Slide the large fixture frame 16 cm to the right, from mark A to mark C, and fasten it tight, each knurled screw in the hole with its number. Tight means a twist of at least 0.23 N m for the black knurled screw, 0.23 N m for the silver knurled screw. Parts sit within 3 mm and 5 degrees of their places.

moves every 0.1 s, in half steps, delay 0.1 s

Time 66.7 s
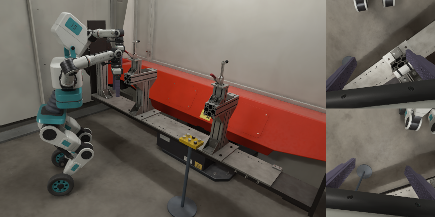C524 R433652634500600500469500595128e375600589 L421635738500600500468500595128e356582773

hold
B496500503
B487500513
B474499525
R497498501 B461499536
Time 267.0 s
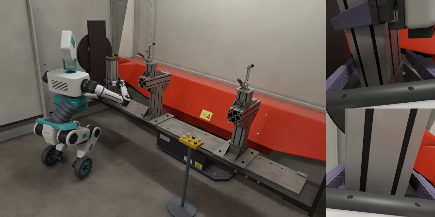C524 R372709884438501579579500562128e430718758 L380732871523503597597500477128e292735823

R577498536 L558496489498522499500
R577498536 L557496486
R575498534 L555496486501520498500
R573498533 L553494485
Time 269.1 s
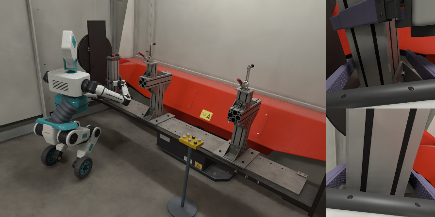C524 R375709886438501578578500562128e431716759 L382732873532503595595500468128e289735826

R476498490500480500500 L511498518503556499500
R477498487500478500500 L517498514503560497500
R484498485502478501500 L522498509503564497500
R486498483499478502500 L524498505503562499500
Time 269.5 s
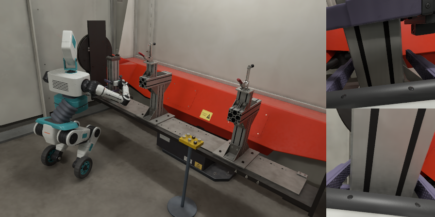C524 R370709883426501568568500574128e428718763 L385732877568500573573500432128e268732839

R486498483500480500500 L525498501503558499500
R490498484502484501500 L524500497503550499500
R495500488500486500500 L519502493501538498500
R498500493 L510502495500522500500
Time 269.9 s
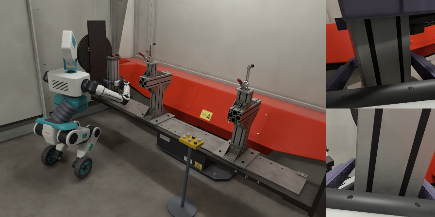C524 R368708880418500557557500582128e426718767 L390732877592498540540500408128e254725846

hold
hold
R500500500 L500500500
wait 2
R493496496502498501500 L504496487502500501500
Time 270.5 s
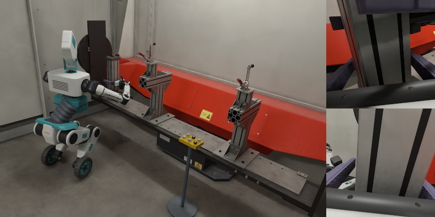C524 R367708879416500555555500584128e426718767 L391732877594498534534500406128e253725846

R485494489504494501500 L508490475504502499500
R480490483504492499500 L513486464504504499500
R475486480506492500500 L516480455504508499500
R472482477506490500500 L517476447507510498500
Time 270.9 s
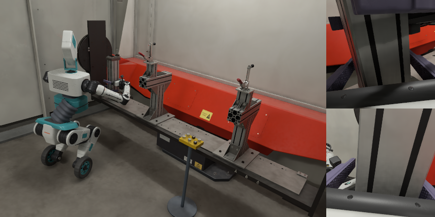C524 R367708879416499554554500584128e426718767 L391732877593498536536501407128e253725847

R468480473507488498500 L519474439
R465480470 L520472435509512499500
R463478470509488499500 L519472433
R462478467 L519472431511512497500
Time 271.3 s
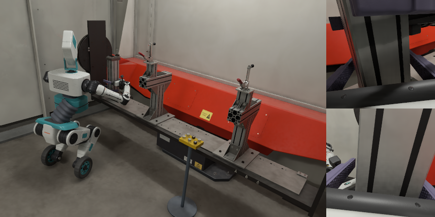C524 R367708879416499555555500584128e426718767 L391732877593498536536500407128e253724847

R461478465 L518474428
R461480465 L518474428
R461480463509486497500 L518474428
R461480463 L518474428
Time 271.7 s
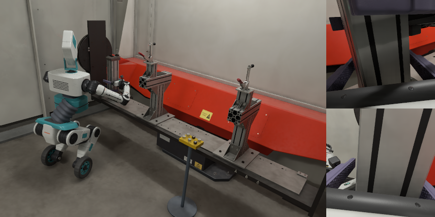C524 R366708878416499555555500584128e426718766 L391731876593497536536500407128e253725847

R463480463 L520476429
R463480463 L520476429
R463480463 L520476429
R463482463 L521476427
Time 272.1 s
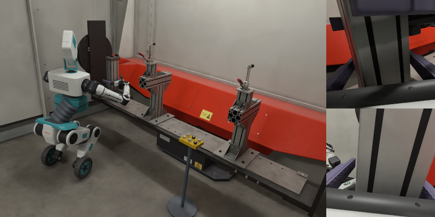C524 R366708877416499554554500584128e427718766 L390731875593497537537500407128e252724847

R463482463 L521476427
R463482463 L521478427
R463482463509486499500 L521478427
R464482462 L521478427
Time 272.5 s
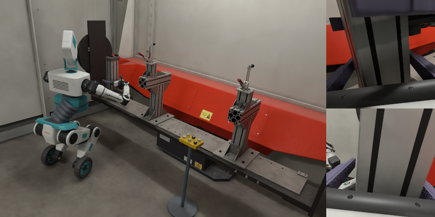C524 R365708876416499554554500584128e427718765 L389731874593497537537500407128e252724847

R462482461 L519478426508512500500
R462482461 L519478426
R462484461 L519478424511514499500
R461484458 L517478424
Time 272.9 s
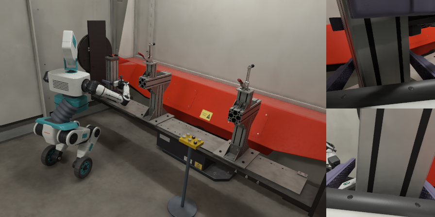C524 R365708876416499554554500584128e427719764 L389731874592498538538500408128e251723847

R461484458508486496500 L517478424
R461484458 L517478424
R461484458509486499500 L519478424
R461484457 L518478422
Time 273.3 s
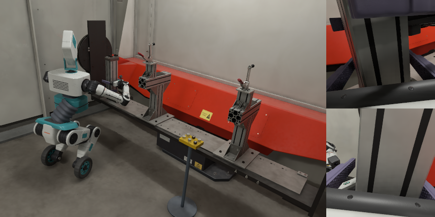C524 R364708875416499554554500584128e427719764 L388731873592498538538501407128e251724847

R461484457 L519478424509514499500
R461484457 L519480424
R461484457 L519480424
R461484457 L519480424
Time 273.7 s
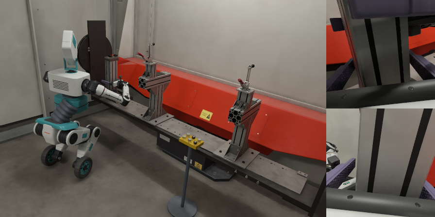C524 R363708873415499553553500585128e428719763 L387731871592498539539500408128e250724847

R461484457 L520480422
R460484454 L518480422509514499500
R460484454507484498500 L519480420
R460484454 L518480422
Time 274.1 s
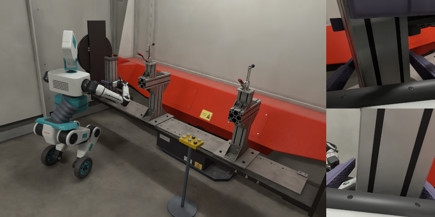C524 R362708873415499553553500585128e428719762 L386731871592497539539500408128e249724847

R460486454 L518480422
R460486454 L519480420
R460486454 L519480420
R460486452 L519480420
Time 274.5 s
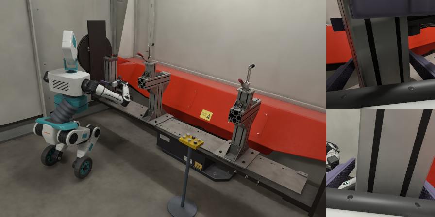C524 R362708871415499553553500585128e428719761 L385730869592497540540500408128e249724847

R460486452 L520480420508514500500
R460486452 L520480422
R462486453 L520480422
R462486455509486499500 L520480422
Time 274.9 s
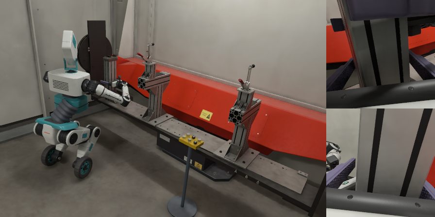C524 R361708870415499552552500585128e429719760 L384730868591498541541500409128e248724847

R462486453 L520480422
R462486453507486498500 L520480422509516499500
R462486453 L520480422
R462486453 L520480422
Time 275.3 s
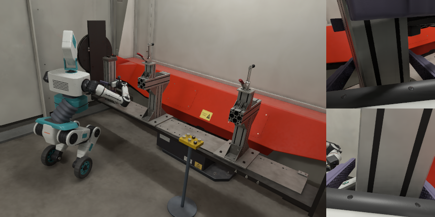C524 R360708869414499552552500586128e429720759 L384730867591497541541501409128e247725846

R462486455 L520480422
R464486455
hold
hold
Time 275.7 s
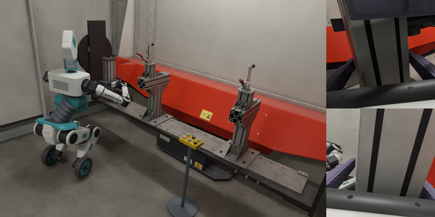C524 R359708867414499552552500586128e429719759 L383730866591497542542501409128e247725846

R466486460
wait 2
R468486463
R467486465 L525480432
R466486462 L523480432
L522480429
R464486460
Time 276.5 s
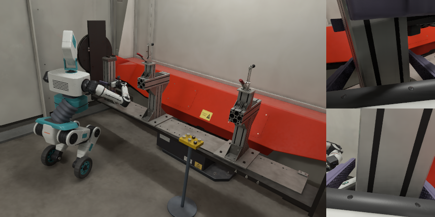C524 R359708867414499552552500586128e429719758 L382730866591497542542501409128e247725846

R464486460 L522480429
hold
L524480430
Le517494507
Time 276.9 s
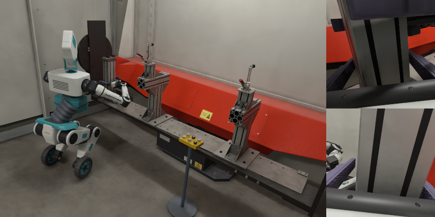C524 R359708867414499552552500586128e429720758 L382730865591497541541501409128e246725846

hold
hold
L525480432
hold
hold
R466486462 L523480432
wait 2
R468486463 L525480432
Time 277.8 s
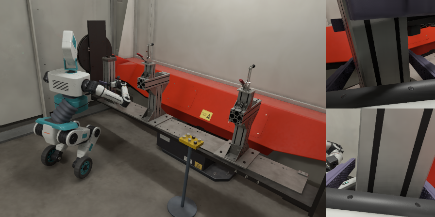C524 R359708867414499552552500586128e429720758 L382730865591497541541501409128e246724847

hold
hold
R466486462
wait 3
R467486465
R468486463
R466486462
hold
hold
R468486463
hold
hold
R466486462
hold
hold
R483494480504492499500 L513490464504508499500
R497502497502500501500 L502498492500498500500
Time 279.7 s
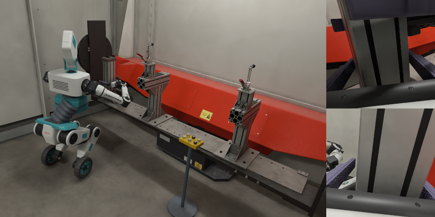C524 R359708867414499552552500586128e429720758 L382730865591497542542501409128e247724847

R503504505500506500500 L493502502498486506500
R510504509500510500500 L482504503497472510500
R510502516501516498500 L477506501495456509500
R509500518501518498500 L476508497495446509500
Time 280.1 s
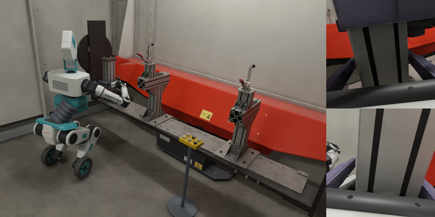C524 R360708868417499555555501583128e429720757 L381731865585501552552500415128e250725846

R514500517500520500500 L478506491496442507500
R518502516500522500500 L479504487497440501500
R519502514500520500500 L481502486503440497500
R519502512500518500500 L484500483508442496500
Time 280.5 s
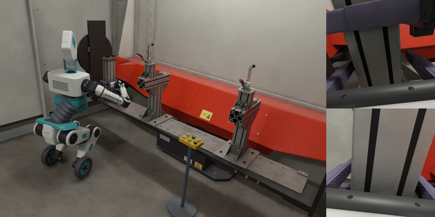C524 R362708872426499567567500574128e431720754 L375732864556506583583501444128e268735837

R516502509500516500500 L491498481510452495500
R512502508500514500500 L497498482510462495500e574496450
R507500504500508500500 L499498491507478498500
R502500501
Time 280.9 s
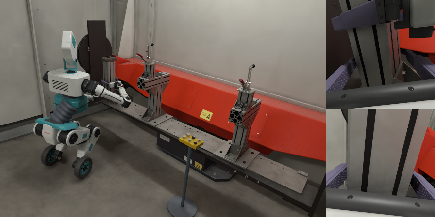C524 R366709874435499576576500565128e432718751 L373732860522499598598500478128e289738823

hold
hold
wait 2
R500498500
hold
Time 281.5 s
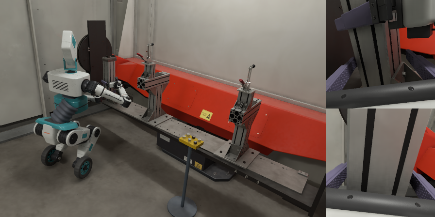C524 R366709874436499577577500564128e432718751 L373732860519498598598500481128e291737822

hold
hold
R511498505500502500500 L509498497498504499500
R520496508500506500500 L516498495498506499500
R527494513500508500500 L523496494500508500500
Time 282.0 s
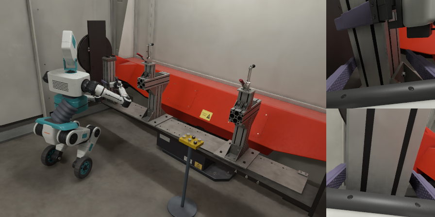C524 R366709874436500577577500564128e432717751 L374732860520498598598500480128e291737822

R536492518499510502500 L528494492502510501500
R542492521501510503500 L532494491502512501500
R547490523501512503500 L537492488502514501500
R551490524501514503500 L541492490500516500500
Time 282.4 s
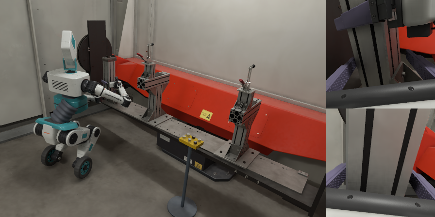C524 R367709874436500577577500564128e432717751 L374732860520498598598500480128e291737822

R555490525 L543492488
R558490529 L545492491
R558490529 L547492491502518501500
R561490532501516503500 L549492492
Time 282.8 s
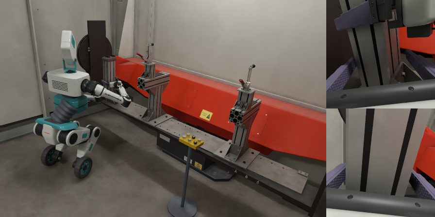C524 R367709875436500577577500564128e432717751 L374732860519499598598500481128e291737821

R563492532 L550492493
L550492493
R561492532
R558490530 L545492489
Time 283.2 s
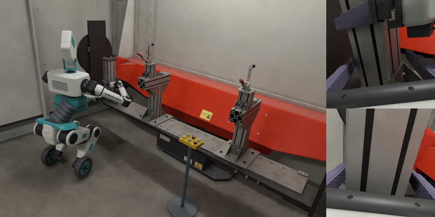C524 R368709875437501577577500563128e432717752 L375732861519499598598500481128e292737821

hold
hold
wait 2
L544492486
R556492528
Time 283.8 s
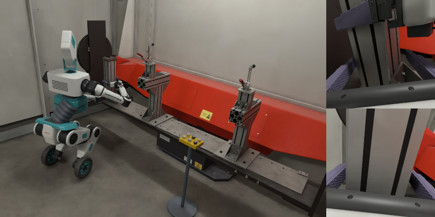C524 R368709876437501578578500563128e432717752 L375732862520499598598500480128e292737822

L544492486
hold
hold
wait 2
R527496513501506503500 L521496492500508500500
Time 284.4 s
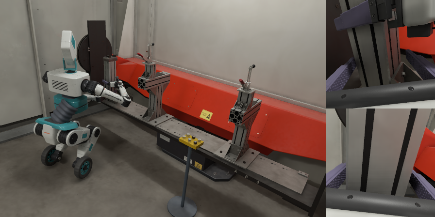C524 R369709876437501578578500563128e432717752 L376732862520499598598500480128e292736822

R504498501500500500500 L504500499500504500500
R495500496500496500500 L500500506500518500500
R492500493500490500500 L502500513500536500500
R482500490500482500500e494504513 L506500521500548500500
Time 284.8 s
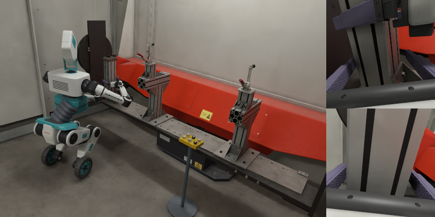C524 R368709876435501576576500565128e433717752 L376732863528499596596500472128e289737824

R478498489500480500500 L511500520502554501500
R481500488499478502500 L517498518503560499500
R484500485499478502500 L523500513501564498500
R484500483500480500500 L527500508500562500500
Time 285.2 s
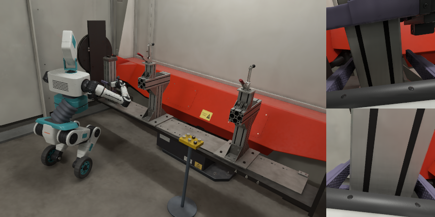C524 R364709873424500565565500576128e431718756 L378732867565498576576500435128e266733839

R486498483500480500500 L526500504500558500500
R492498485500482500500 L525500499500550500500
R493500487500486500500 L520500496500538500500e474472517
L512500495500522500500e489484509
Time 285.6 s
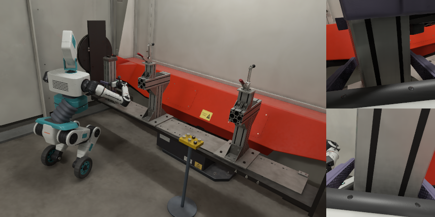C524 R361708869415500553553500585128e429719760 L384732868590498544544499410128e250723848

hold
hold
R500500500
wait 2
R494498492503498499500 L506498487502502501500
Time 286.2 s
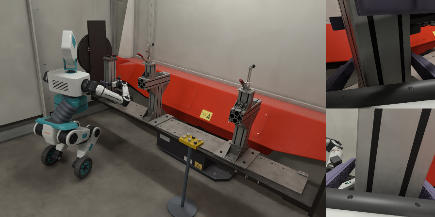C524 R361708869414500552552500585128e429719760 L385732867593498538538499407128e248721849

R490496486504494499500 L510494476504504501500
R484494483 L511490466503506499500
R477490478504492501500 L514488456503508499500
R474490475504490499500 L516486448504510499500
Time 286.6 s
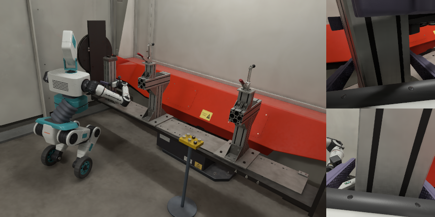C524 R361708869414500551551500586128e429719760 L385732867592498538538500408128e249721849

R471488472 L518484443
R470488470505490497500 L517482438504512499500
R468486467 L518482434
hold
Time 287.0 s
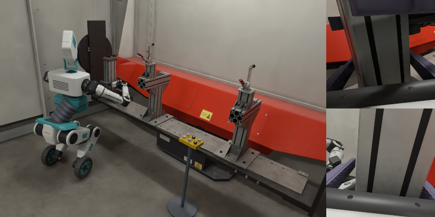C524 R361708869414500552552500586128e429719760 L385732867592498539539500408128e249721849

R467486465 L517482432
hold
hold
hold
